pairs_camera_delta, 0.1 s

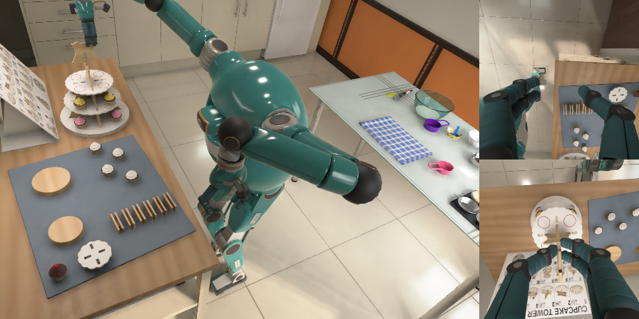R -540 -427 1278, -11 75 66, 46 63 -63, 1, tips 0 -9 145, 12 9 146, -12 8 147. L -41 116 888, -13 72 68, -88 24 -42, 60, tips 0 39 145, 12 -38 147, -12 -38 146. Base. Camera 981, 13 -72 -69

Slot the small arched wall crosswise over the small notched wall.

R: position x=-1 y=+4 z=+4 grip=-1 thumb thumb_x=+0 thumb_y=+15 thumb_z=-7 index index_x=+0 index_y=-13 index_z=-6 middle middle_x=+0 middle_y=-13 middle_z=-6 | L: position x=+0 y=+0 z=+0 thumb thumb_x=+0 thumb_y=+0 thumb_z=+0 index index_x=+0 index_y=+1 index_z=-1 middle middle_x=+0 middle_y=+0 middle_z=+0 | base forward=+0 left=+0 turn_left=+0.0
